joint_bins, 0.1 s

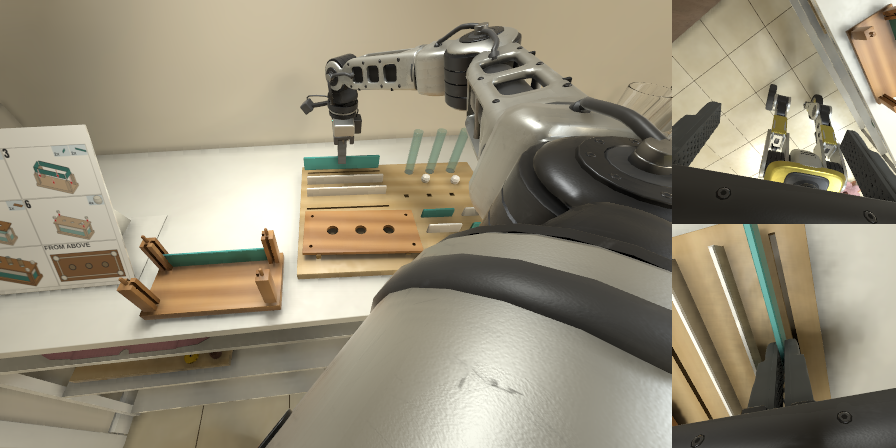R joints 89 63 -107 59 -81 75 -50, 475 -527 924, 0 0 -100, 70 -72 0, 4. L joints 145 40 -112 101 132 -98 56, 365 171 1254, 0 0 -100, 0 -100 0, 110. Torso joints 462. Base. Head -49 48. Camera 91 -60 1333, 44 -51 -74, -76 -65 0

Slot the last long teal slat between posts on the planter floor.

133 132 129 149 123 131 146 0 128 128 128 128 128 128 128 255 128 128 128 128 128 128
